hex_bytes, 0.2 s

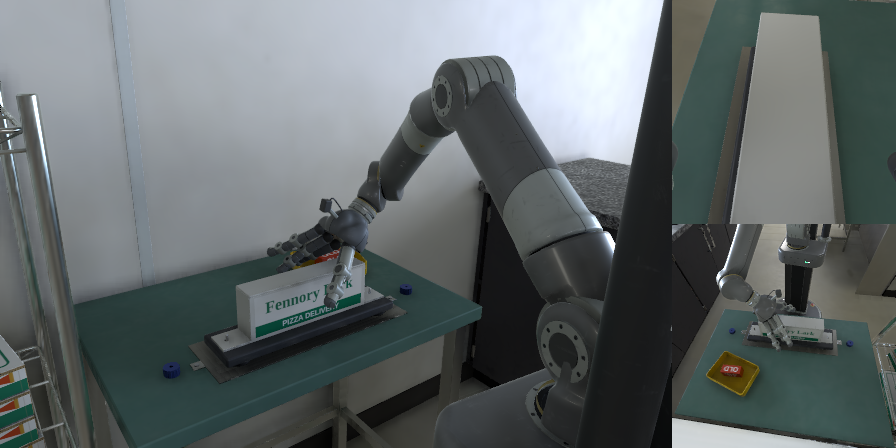R -54 479 1010, -61 67 -43, -59 -1 81, 152, tips 0 -92 176, 30 120 161, 0 90 178, -30 124 157. Camera 591, 0 33 94, 100 -1 0

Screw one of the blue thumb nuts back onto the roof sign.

8797FF7567E97D981000080085480A80080A8068007C7803800800800
